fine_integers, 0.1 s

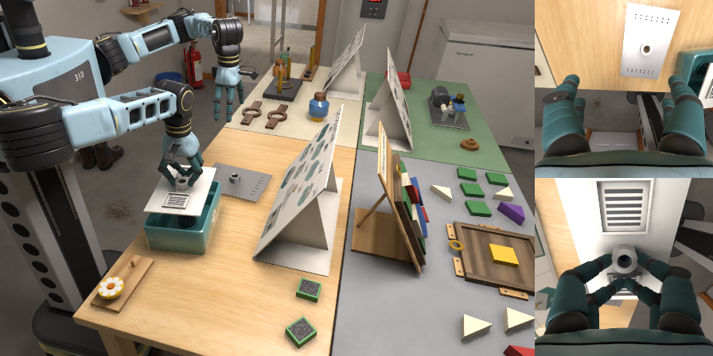R 408 -22 155, -2 2 -100, -99 -14 2, 26, tips 18 -20 130, 19 22 131, -19 6 127, -19 -5 127. L 442 255 228, 0 0 -100, 0 -100 0, 112, tips 19 66 131, 19 -66 131, -19 -66 131, -19 66 131. Base. Camera 766 -696 697, -16 79 -59, 97 23 3
40810,-2240,15502,-23722,20534,517,2594,1801,-1997,13022,1857,2217,13098,-1857,608,12652,-1857,-466,12663,44187,25517,22836,31407,12,-34,11170,1861,6610,13104,1857,-6607,13105,-1857,-6607,13105,-1857,6614,13101,0,0,0

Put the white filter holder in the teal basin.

40845,-2242,13055,-23558,20842,634,1138,1810,-188,12323,2057,-883,11598,-1857,-793,11813,-1857,1028,11826,44191,25537,22826,31404,12,-38,11170,1861,6610,13104,1857,-6607,13105,-1857,-6607,13105,-1857,6614,13101,-10,3,-1
